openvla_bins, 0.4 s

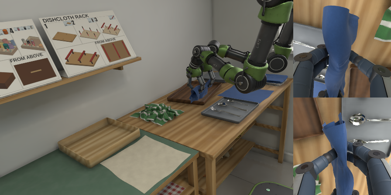R 388 -84 1453, 23 94 26, 76 0 -65, 5, tips 0 -13 145, 12 9 146, -12 10 147. L 302 -42 1373, 23 94 26, -75 1 66, 16, tips 0 16 145, 12 -15 147, -12 -18 147. Base. Camera 635, -12 -93 -35

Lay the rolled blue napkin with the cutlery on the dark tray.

128 128 128 128 128 128 0 128 128 128 128 128 128 128 128 128 128 128 128 128 128 128 2 128 128 128 128 128 128 128 128 128 130 114 129
